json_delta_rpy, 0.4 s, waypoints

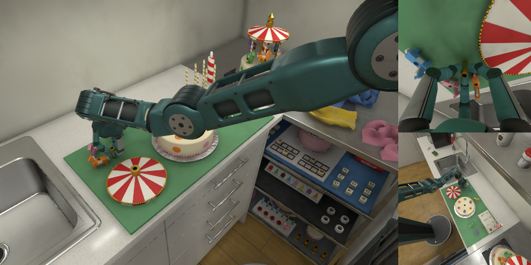R 637 170 48, 12 7 -99, -51 86 0, 13, tips 0 -15 153, 13 8 154, -12 7 153. Base. Camera 30 408 654, 51 -55 -66, -71 -70 2

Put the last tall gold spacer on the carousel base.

{"arm": {"position": {"x": -3.2, "y": -4.1, "z": 11.5}, "grip": 0.00, "thumb": {"thumb_x": 0.0, "thumb_y": 4.4, "thumb_z": -2.6}, "index": {"index_x": -7.0, "index_y": -4.0, "index_z": -4.7}, "middle": {"middle_x": 6.9, "middle_y": -4.0, "middle_z": -4.1}}}
